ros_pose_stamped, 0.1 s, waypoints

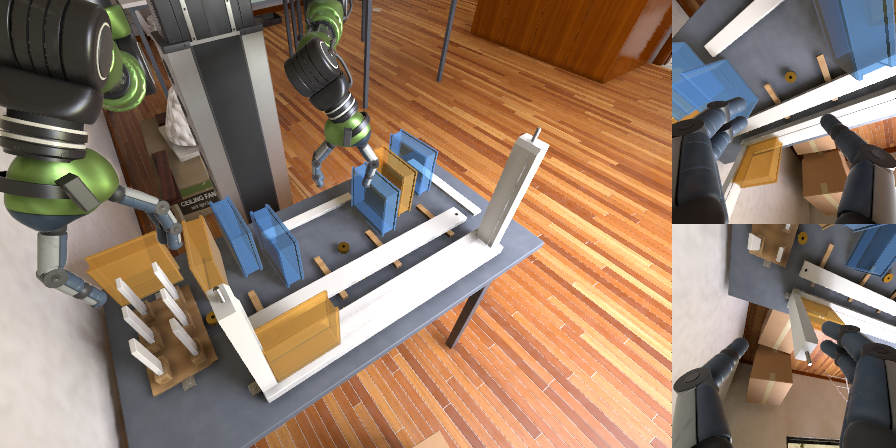R 502 -301 386, 16 7 -98, -42 91 0, 81, tips 0 -50 146, 12 49 147, -12 49 147. L 356 88 226, 6 -15 -99, 57 82 -9, 82, tips 0 50 145, 12 -49 146, -12 -49 147. Base. Camera 833 -213 706, -58 34 -74, 53 85 -3
right_pose: {position: {x: 0.5018, y: -0.3008, z: 0.3861}, orientation: {x: -0.215, y: 0.973, z: 0.020, w: 0.085}}
right_gripper: {position: 0.0812}
right_thumb: {thumb_x: 0.0000, thumb_y: -0.0496, thumb_z: 0.1458}
right_index: {index_x: 0.0115, index_y: 0.0487, index_z: 0.1469}
right_middle: {middle_x: -0.0115, middle_y: 0.0487, middle_z: 0.1469}
left_pose: {position: {x: 0.3563, y: 0.0877, z: 0.2262}, orientation: {x: 0.295, y: 0.952, z: -0.062, w: 0.050}}
left_gripper: {position: 0.0818}
left_thumb: {thumb_x: 0.0000, thumb_y: 0.0501, thumb_z: 0.1451}
left_index: {index_x: 0.0115, index_y: -0.0489, index_z: 0.1465}
left_middle: {middle_x: -0.0115, middle_y: -0.0488, middle_z: 0.1466}
base: {forward: 0.0000, left: 0.0000, turn_left: 0.000}

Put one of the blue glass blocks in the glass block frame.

right_pose: {position: {x: 0.5025, y: -0.3011, z: 0.3859}, orientation: {x: -0.215, y: 0.973, z: 0.019, w: 0.085}}
right_gripper: {position: 0.0817}
right_thumb: {thumb_x: 0.0000, thumb_y: -0.0499, thumb_z: 0.1458}
right_index: {index_x: 0.0115, index_y: 0.0491, index_z: 0.1469}
right_middle: {middle_x: -0.0115, middle_y: 0.0491, middle_z: 0.1469}
left_pose: {position: {x: 0.2993, y: 0.1472, z: 0.2262}, orientation: {x: 0.180, y: 0.981, z: -0.058, w: 0.045}}
left_gripper: {position: 0.0810}
left_thumb: {thumb_x: 0.0000, thumb_y: 0.0502, thumb_z: 0.1448}
left_index: {index_x: 0.0115, index_y: -0.0489, index_z: 0.1464}
left_middle: {middle_x: -0.0115, middle_y: -0.0486, middle_z: 0.1464}
base: {forward: -0.0004, left: 0.0000, turn_left: 0.000}
